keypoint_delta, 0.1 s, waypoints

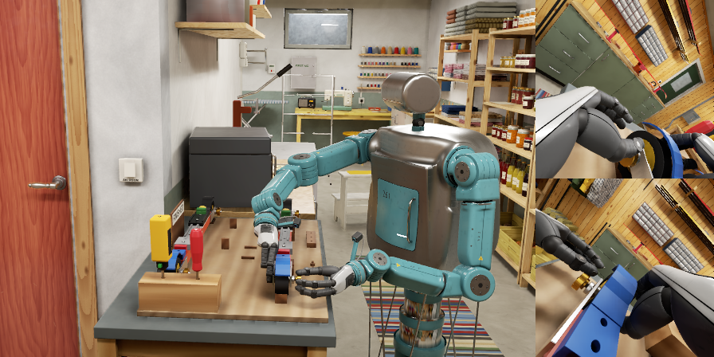R 10 544 1349, -2 94 -34, -5 -34 -94, 7, tips 16 32 124, 16 62 125, 7 45 62. L 90 539 1319, -100 0 5, 5 -17 98, 30, tips 22 -27 124, 24 -72 125, 7 -73 125. Base. Camera 1495, 0 21 98, 100 -1 0

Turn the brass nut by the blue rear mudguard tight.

R501499498502499496503504509t505520493i503481493m500500500 L500512514501498510500502490t494511500i500500500 B501500500
